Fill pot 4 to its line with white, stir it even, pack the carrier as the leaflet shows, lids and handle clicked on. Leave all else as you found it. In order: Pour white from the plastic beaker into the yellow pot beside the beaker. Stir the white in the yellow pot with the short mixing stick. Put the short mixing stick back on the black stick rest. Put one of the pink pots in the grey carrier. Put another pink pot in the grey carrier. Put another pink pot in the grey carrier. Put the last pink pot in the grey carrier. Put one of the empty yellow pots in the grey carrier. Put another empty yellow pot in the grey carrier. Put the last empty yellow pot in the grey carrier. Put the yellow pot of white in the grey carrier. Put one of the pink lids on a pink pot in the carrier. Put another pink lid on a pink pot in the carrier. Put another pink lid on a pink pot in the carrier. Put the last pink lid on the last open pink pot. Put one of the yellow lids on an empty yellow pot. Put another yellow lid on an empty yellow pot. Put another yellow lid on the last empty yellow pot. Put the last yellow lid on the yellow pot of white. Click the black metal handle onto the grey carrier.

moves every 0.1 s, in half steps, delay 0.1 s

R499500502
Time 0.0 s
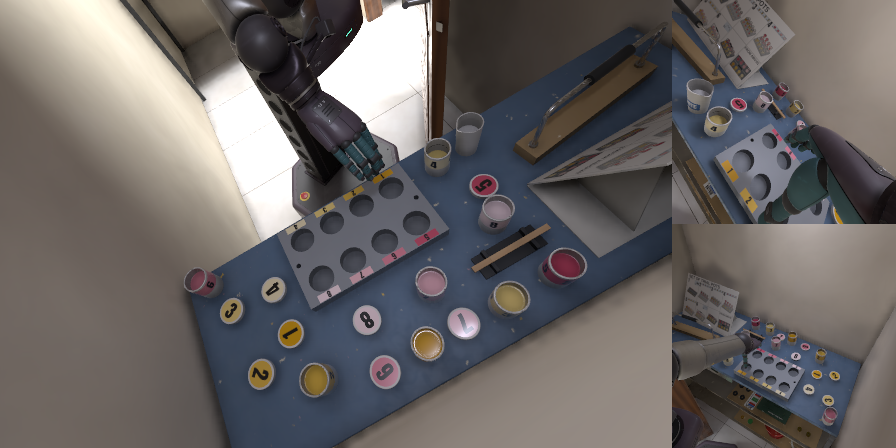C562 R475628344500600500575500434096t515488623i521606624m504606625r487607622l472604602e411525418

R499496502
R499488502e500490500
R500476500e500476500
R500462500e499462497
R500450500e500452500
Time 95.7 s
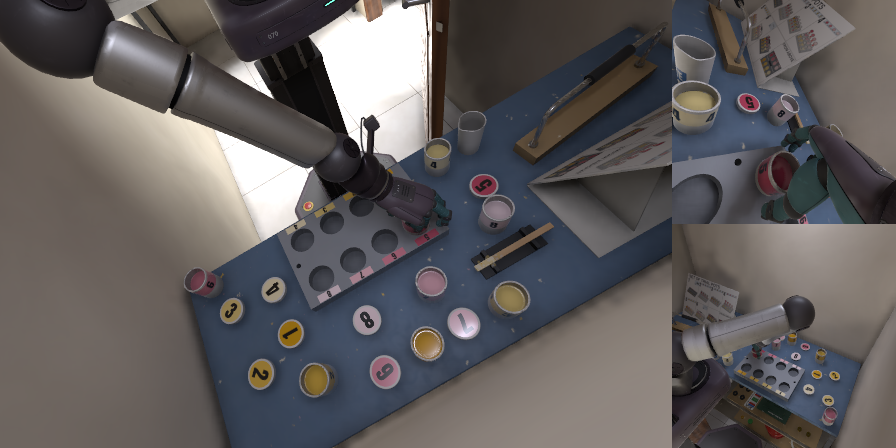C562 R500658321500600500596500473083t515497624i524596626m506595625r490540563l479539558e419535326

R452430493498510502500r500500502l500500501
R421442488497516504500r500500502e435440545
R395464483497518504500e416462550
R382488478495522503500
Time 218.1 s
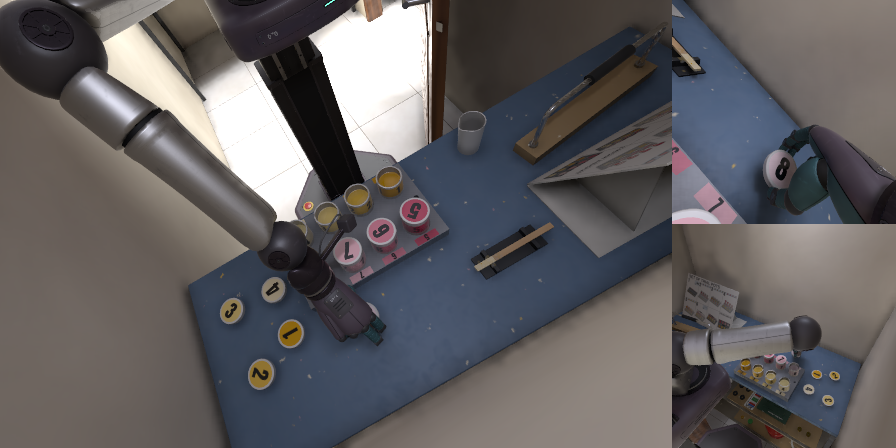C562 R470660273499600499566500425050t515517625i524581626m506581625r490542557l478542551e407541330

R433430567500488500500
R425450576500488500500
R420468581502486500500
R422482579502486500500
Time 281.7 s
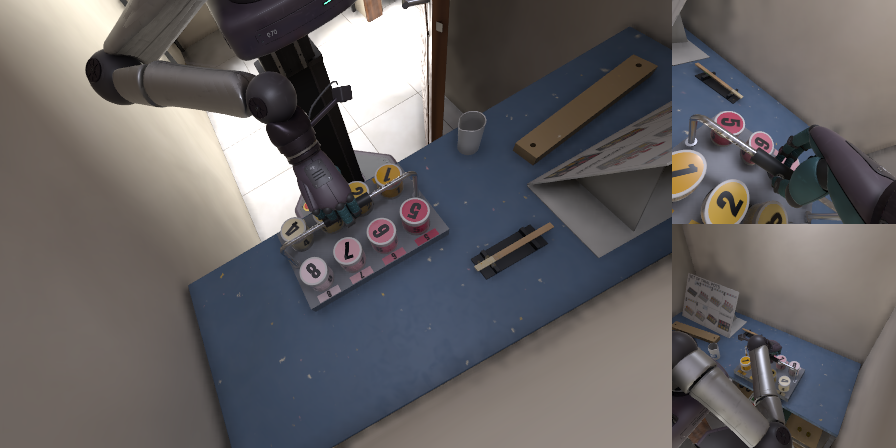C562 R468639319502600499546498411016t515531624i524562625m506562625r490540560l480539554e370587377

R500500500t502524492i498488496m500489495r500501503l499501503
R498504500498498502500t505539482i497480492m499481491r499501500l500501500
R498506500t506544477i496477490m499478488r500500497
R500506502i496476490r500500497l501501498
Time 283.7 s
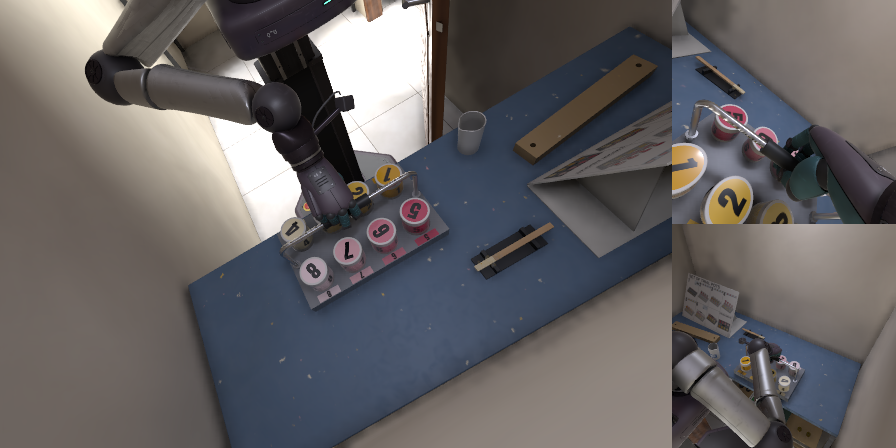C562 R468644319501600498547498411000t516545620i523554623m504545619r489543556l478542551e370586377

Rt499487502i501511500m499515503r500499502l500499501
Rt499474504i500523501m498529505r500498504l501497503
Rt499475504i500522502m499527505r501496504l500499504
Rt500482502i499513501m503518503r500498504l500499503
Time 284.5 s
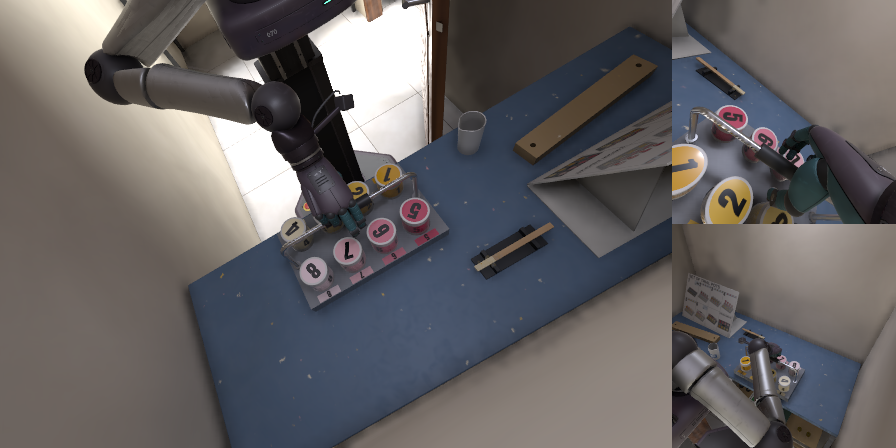C562 R468643319502600498547498412050t515515624i523579625m505579625r490540563l478539556e370586377

R500460502500502500500i501500500r500500502e496482491
R500450502r500500502e498478487
R500452502e496478489
R502466502e498484491
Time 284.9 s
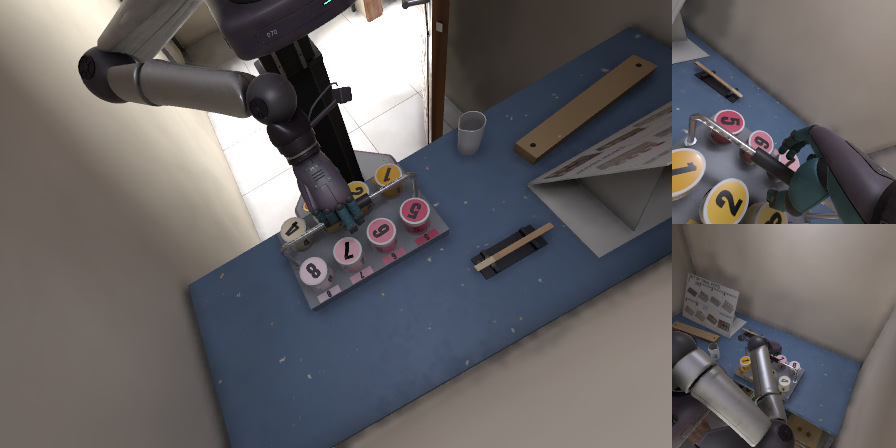C562 R468638319502600498546498411050t515514624i524579625m506579625r490540565l479539559e369584376

hold
hold
hold
R500500502t500503500i500498500m500498500
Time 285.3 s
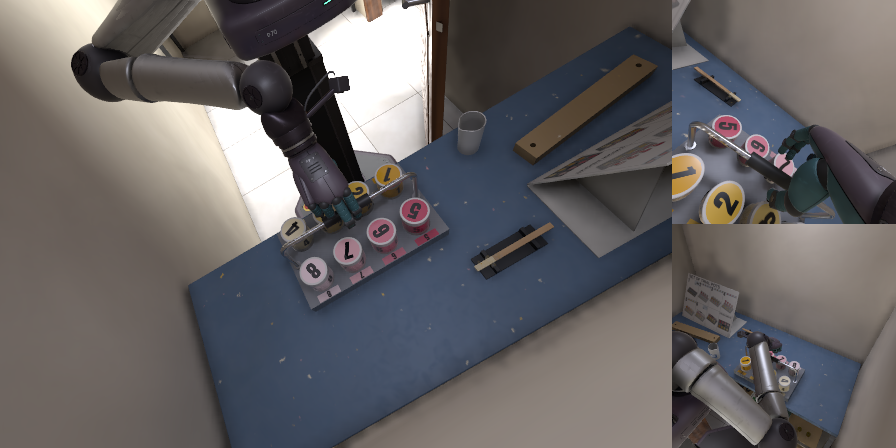C562 R468634319502600498546498411050t515514624i524579625m506579625r490540566l479539559e369582375

Rt500505500i500495500m500496500
Rt500505500m500496500
Rt500504500i500495500m500496500
Rt500504500i500495500m500496500
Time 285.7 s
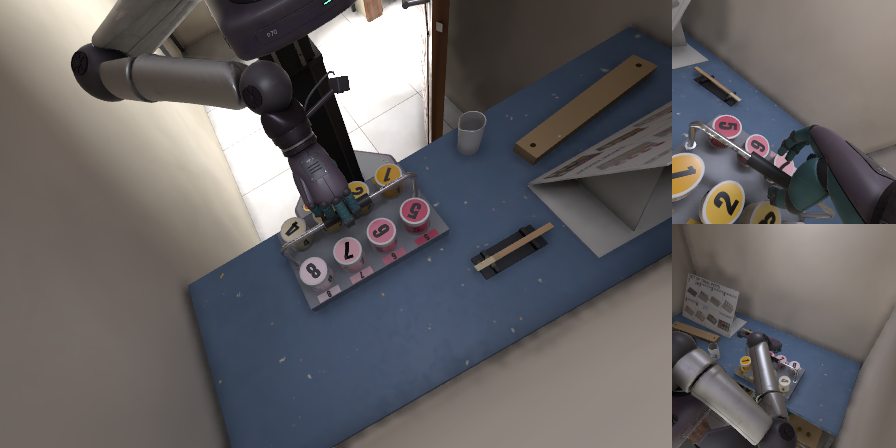C562 R468634319502600498546498411043t515518624i524575625m506576625r490540566l479539559e369582375

Rt500504500i500495500m500496500
Rt500504500i500495500m500496500
Rt500504500i500495500m500496500
Rt500504500i500495500m500496500
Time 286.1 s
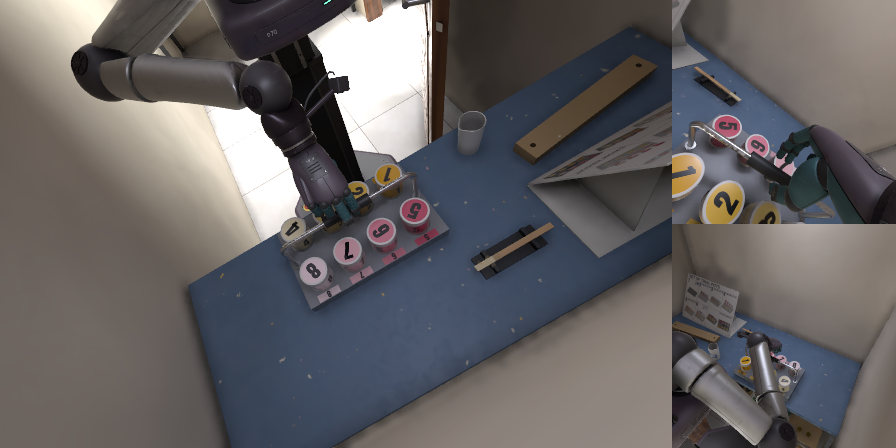C562 R468634319502600498546498411033t515523624i524569625m506571625r490540566l479539559e369582375

Rt500504500i500495500m500496500
Rt500504500i500495500m500496500
Rt500504500i500495500m500496500
Rt500504500i500495500m500496500
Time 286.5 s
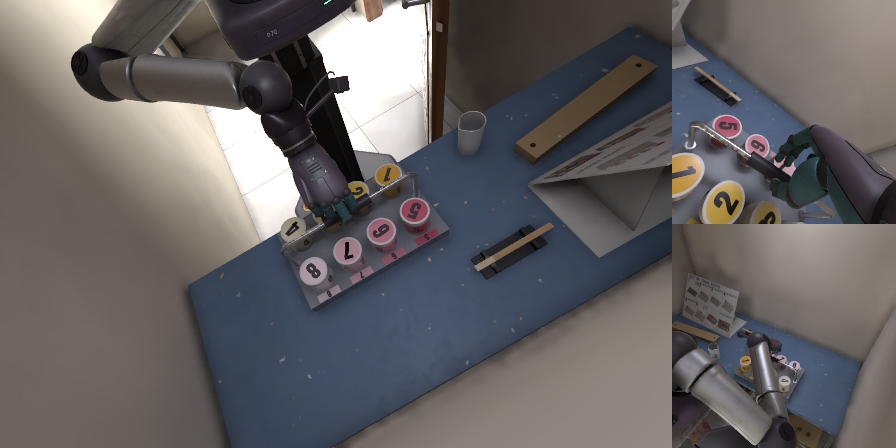C562 R468634319502600498546498411022t515527624i524563625m506566625r490540566l479539559e369582375

Rt500504500i500495500m500496500
Rt499504500i500496500m500496500
Rt499505500m500496500
Rt500505500m500496500
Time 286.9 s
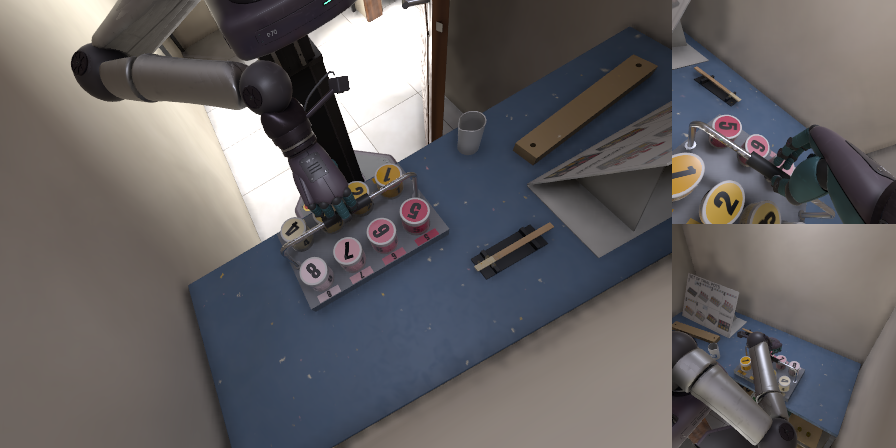C562 R468634319502600498546498411012t515532624i524557625m506561625r490540566l479539559e369582375

Rt500501500i499499500m501500500
R500502500t501511496i498494498m500495498r500501499l500501499
R500506500502498500500t500505498i499498499m500498499r500501500l500501500
R502512500t501513496i499495498m499494498r500501498l500501498
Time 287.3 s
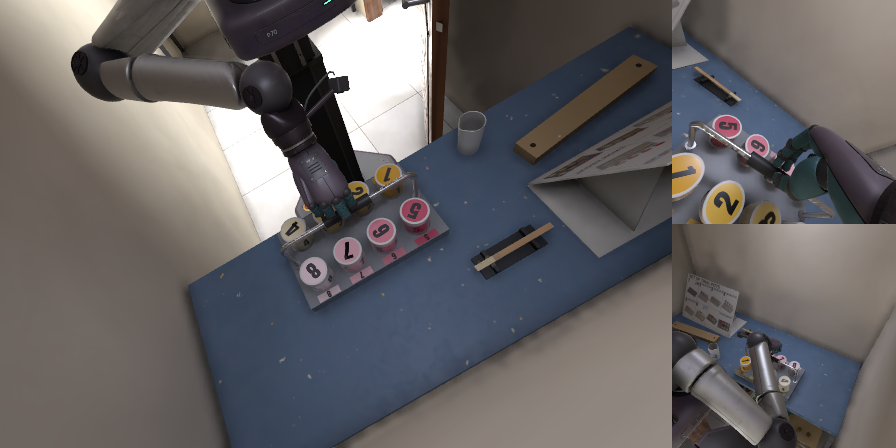C562 R468634319502600498546498411003t515538624i523554625m506557624r490540566l479539559e369582375

R502514502t502517493i499492497m499493497r500500497l501500497
R500516502t502517492i498491496m500492496r500500497l501500497
R500520502t502512495i499494498m500496498r500500497l501501498
R500524502t501509496i499495498m500498499r500500497l500500498
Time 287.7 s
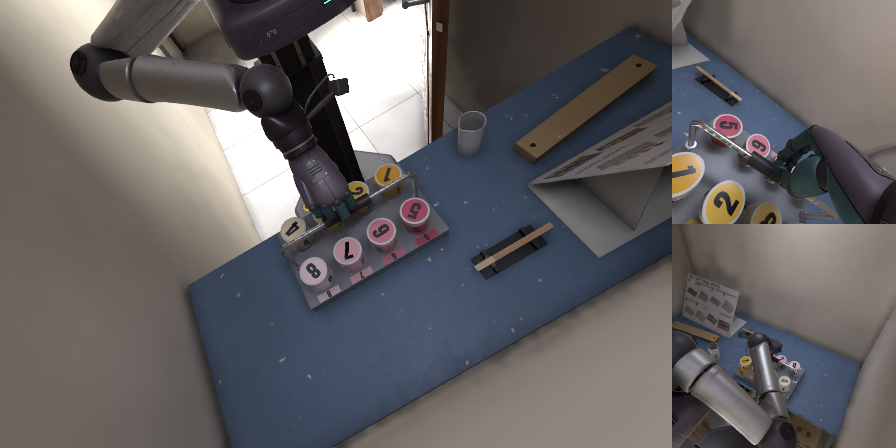C562 R468635319502600499546498411000t515544622i523552624m506551622r490541563l479540556e369581374

R500530502t501507498i500496499m500499500l500500498e505520507
R500532502t501506498i500497499m500500501r500500497l500500498
R502538502t501505498l500501498
R502542502t501503499i499498499m500501500r500501497l500501498
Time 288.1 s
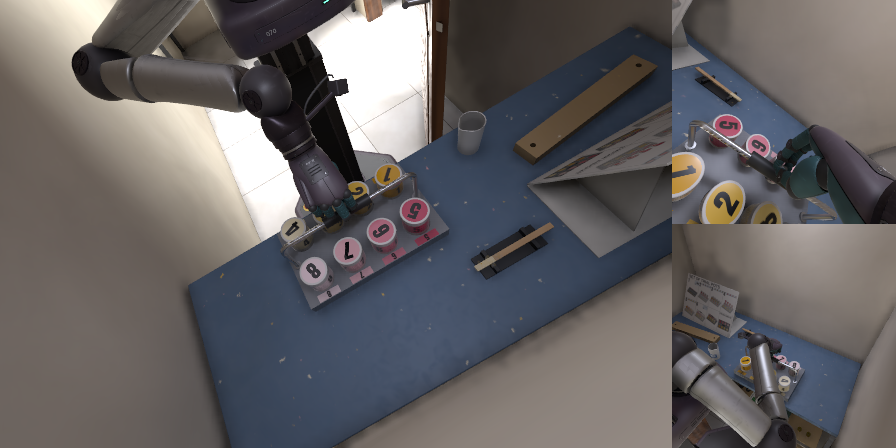C562 R468635319503600498546497411000t516544622i523553624m506552623r490540560l479540554e369582375

R502502498502500500500m500501501l500501498e500498498
R502500500502500502500
Rr500501499
Rt501504499
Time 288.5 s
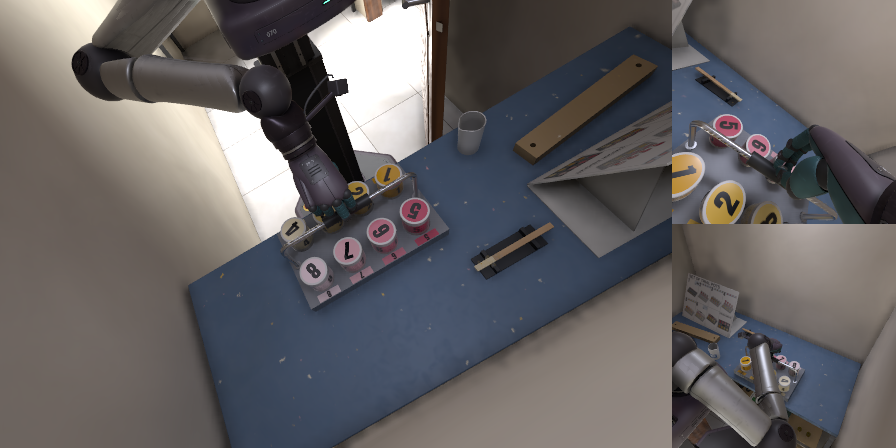C562 R468635319503600499546498411000t515544622i523553624m506552623r490541557l478541551e369582375

Rr499501499
Rr499501499
R500498502
R500484502502502502500t500495501i501505501m500507501r500499502l500500501
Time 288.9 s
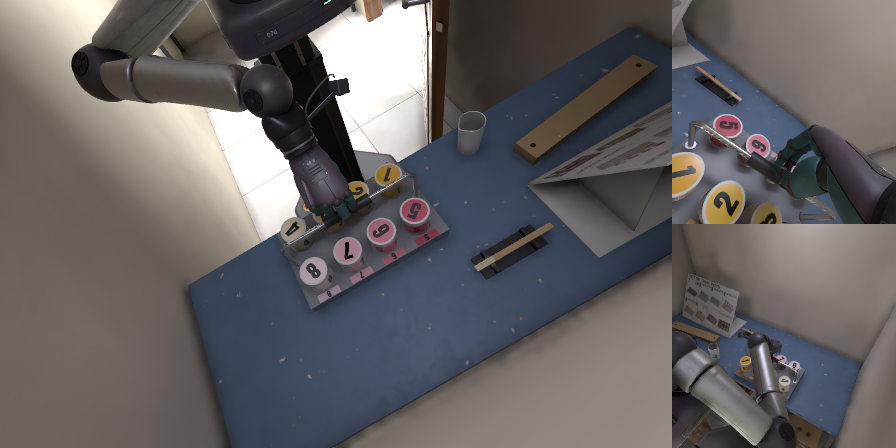C562 R468635319502600498547498412000t515544622i523553624m506552623r490542556l478541551e369582375

R500464502t500480503i502517502m501519502r500499504l500499503
R502442502t500472502i502523501m500524501r500498508l501498505e497468481
R501428504t500477501i500520500m500519501e495462485
R499430504t500487500l500500502e499464486
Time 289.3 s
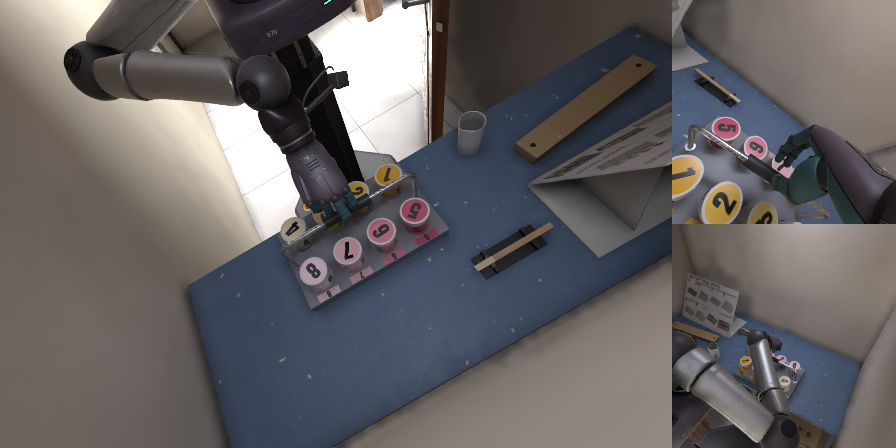C562 R468630319501600499546499411027t515527625i524568626m506570625r490541560l478540554e369578373

R499442504r500500502l500500502e498468487
R502466502r500500502
hold
Rl500500502
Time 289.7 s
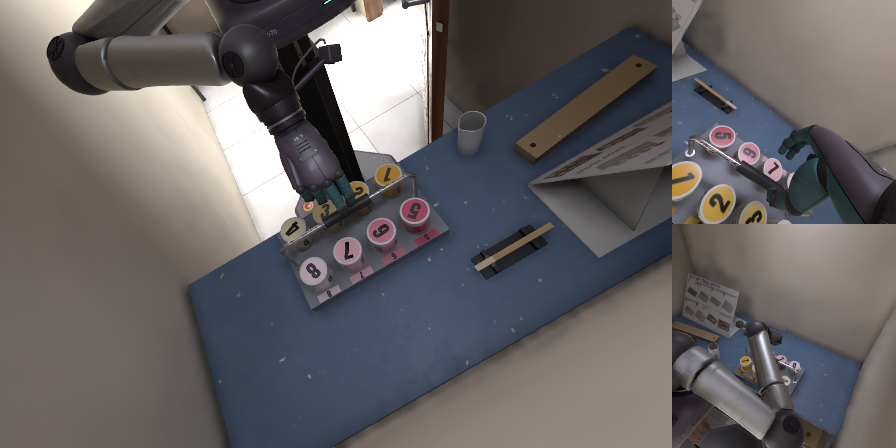C562 R468620320501600499546499411050t515514625i524579625m506579625r490540565l478540557e368573371

hold
Rl501500501
hold
hold
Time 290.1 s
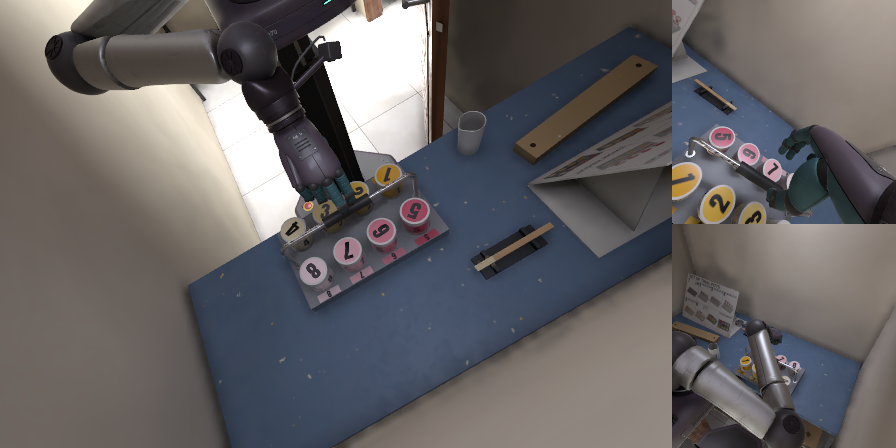C562 R468620320501600499546499411050t515514625i524579625m506579625r490540566l478540559e368573370

hold
hold
R500498502
hold
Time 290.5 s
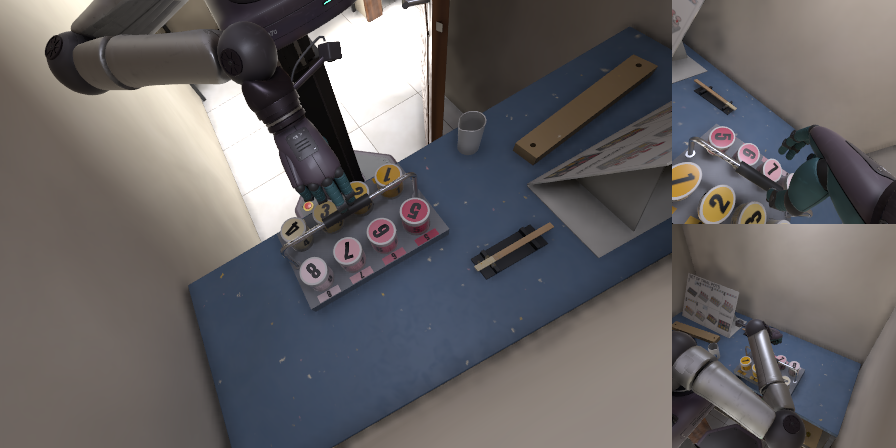C562 R468620320501600499546499411050t515514625i524579625m506579625r490540566l479540559e368573370

hold
hold
hold
hold
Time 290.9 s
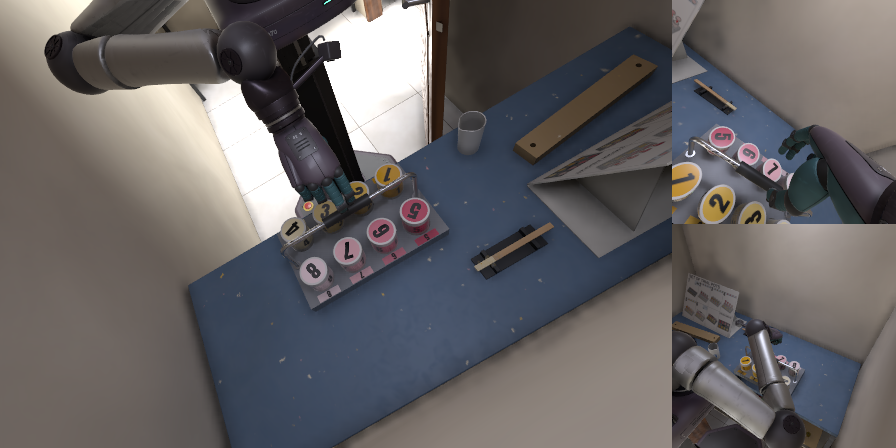C562 R468619320501600499546499411050t515514625i524579625m506579625r490540566l479540559e368573370

hold
hold
hold
hold
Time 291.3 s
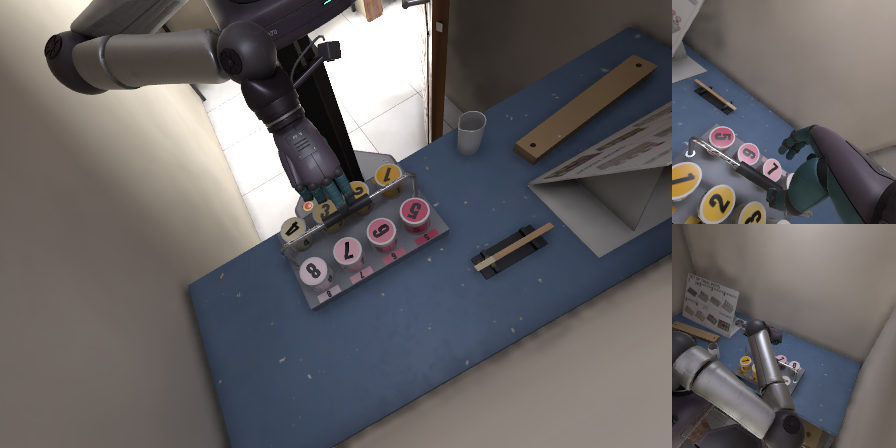C562 R468619320501600499546499411050t515514625i524579625m506579625r490540566l479540559e368573370

done
